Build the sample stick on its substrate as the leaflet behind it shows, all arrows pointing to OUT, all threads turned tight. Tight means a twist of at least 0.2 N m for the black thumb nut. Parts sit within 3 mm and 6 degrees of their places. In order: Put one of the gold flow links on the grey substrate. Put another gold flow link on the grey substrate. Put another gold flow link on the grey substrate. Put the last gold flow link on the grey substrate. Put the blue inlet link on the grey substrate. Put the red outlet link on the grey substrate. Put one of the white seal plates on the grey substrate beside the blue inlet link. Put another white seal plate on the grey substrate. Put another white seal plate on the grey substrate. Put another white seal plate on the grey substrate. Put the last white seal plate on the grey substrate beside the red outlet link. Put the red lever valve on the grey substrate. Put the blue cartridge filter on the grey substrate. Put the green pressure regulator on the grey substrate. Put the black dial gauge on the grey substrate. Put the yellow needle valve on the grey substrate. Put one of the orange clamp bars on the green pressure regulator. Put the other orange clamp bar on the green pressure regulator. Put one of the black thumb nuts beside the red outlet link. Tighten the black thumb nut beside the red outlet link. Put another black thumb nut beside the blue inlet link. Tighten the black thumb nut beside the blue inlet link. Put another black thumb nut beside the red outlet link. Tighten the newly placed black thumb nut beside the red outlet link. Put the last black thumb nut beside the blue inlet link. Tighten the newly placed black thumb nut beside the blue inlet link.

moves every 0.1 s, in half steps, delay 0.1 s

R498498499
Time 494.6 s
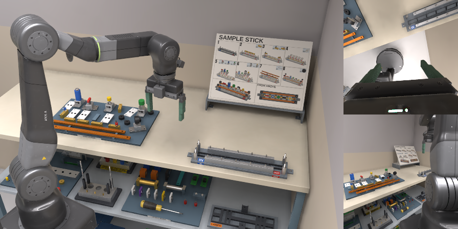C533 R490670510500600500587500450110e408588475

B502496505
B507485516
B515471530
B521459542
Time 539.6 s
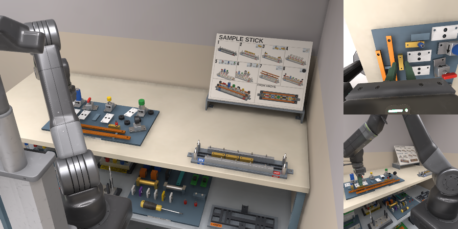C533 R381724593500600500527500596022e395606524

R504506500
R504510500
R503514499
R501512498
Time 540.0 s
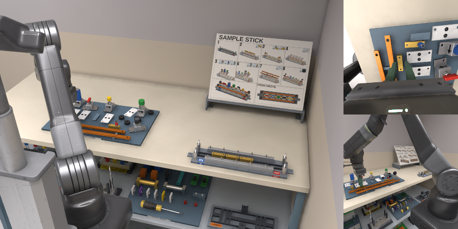C533 R382727594500600500527500596022e395607525

hold
R502500497
R502498497500500500494
hold
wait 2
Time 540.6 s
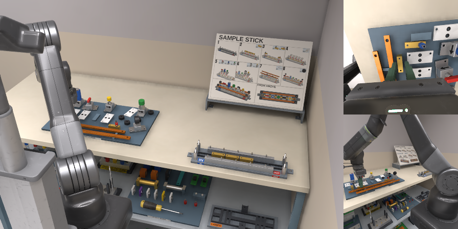C533 R382728594500600500527500596022e395607525

hold
hold
hold
R501502498
R501506498
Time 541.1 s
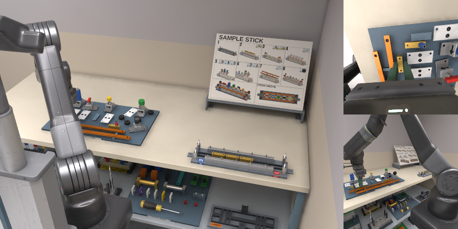C533 R382728594500600500527500596016e395608526

hold
R502502497
R502500497500500500484
hold
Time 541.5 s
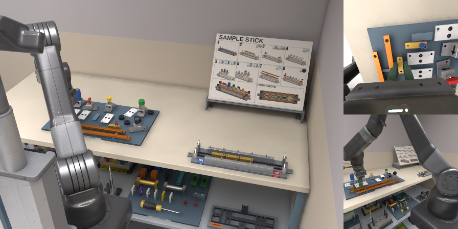C533 R382729593500600500527500596016e394608526

hold
hold
hold
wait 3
R503478499
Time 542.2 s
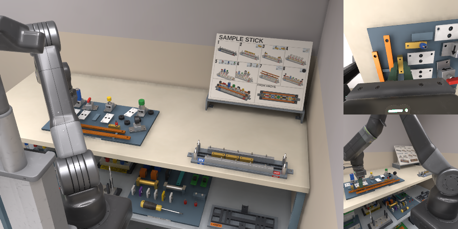C533 R382729593500600500527500596013e394608526

R508458495
R529442487
R556436477
R589444465
